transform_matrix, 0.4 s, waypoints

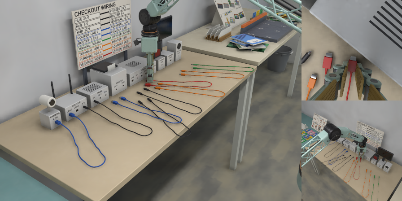R 1007 -143 826, 0 0 -100, 53 -85 0, 19. Base. Camera -15 1186 1567, 54 -70 -47, -80 -61 -1
matrix: 0.846 0.533 -0.004 1.007 0.533 -0.846 0.002 -0.143 -0.002 -0.004 -1.000 0.826; gripper: 0.019
base: 0.000 0.000 0.000

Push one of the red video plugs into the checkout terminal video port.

matrix: 0.921 0.391 -0.004 1.005 0.391 -0.921 0.000 -0.157 -0.003 -0.001 -1.000 0.844; gripper: 0.000
